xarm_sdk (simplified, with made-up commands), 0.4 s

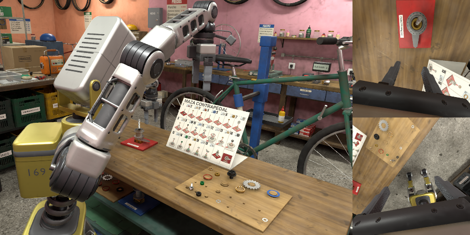R 402 26 497, 0 0 -100, 0 -100 0, 110. L 327 640 172, 0 0 -100, 86 52 0, 53. Base. Camera 141 -812 661, 21 93 -31, 98 -21 3
right.set_servo_cartesian([402.4, 26.2, 497.3, -180.0, -0.1, 0.0])
right.set_gripper_position(850)
left.set_servo_cartesian([326.8, 639.7, 171.5, 179.9, -0.2, 121.2])
left.set_gripper_position(406)
base.move(0.0, 0.0, 0.0)

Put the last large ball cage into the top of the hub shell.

right.set_servo_cartesian([402.7, 26.2, 497.2, -179.9, 0.0, 0.0])
left.set_servo_cartesian([383.6, 561.0, 154.0, 179.9, -0.3, 112.3])
